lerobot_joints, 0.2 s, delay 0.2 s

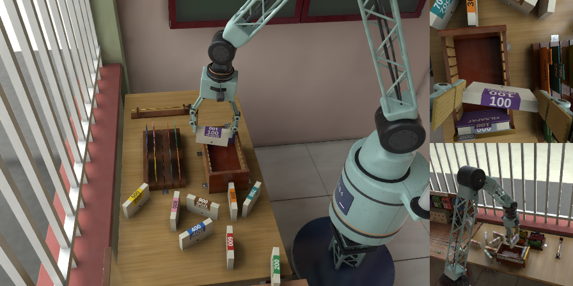R joints 17 23 121 3 32 -96, 636 -173 213, 7 1 -100, 97 -23 7, 120. Torso joints 91. Base. Camera 798 876 1156, -12 -71 -69, -99 14 2
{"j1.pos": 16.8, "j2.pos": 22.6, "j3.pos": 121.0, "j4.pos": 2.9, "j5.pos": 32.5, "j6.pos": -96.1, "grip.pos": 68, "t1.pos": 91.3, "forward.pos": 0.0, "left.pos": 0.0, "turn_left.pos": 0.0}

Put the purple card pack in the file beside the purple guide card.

{"j1.pos": 23.6, "j2.pos": 22.3, "j3.pos": 123.9, "j4.pos": 3.7, "j5.pos": 30.3, "j6.pos": -116.8, "grip.pos": 66, "t1.pos": 91.3, "forward.pos": 0.0, "left.pos": 0.2, "turn_left.pos": 0.0}
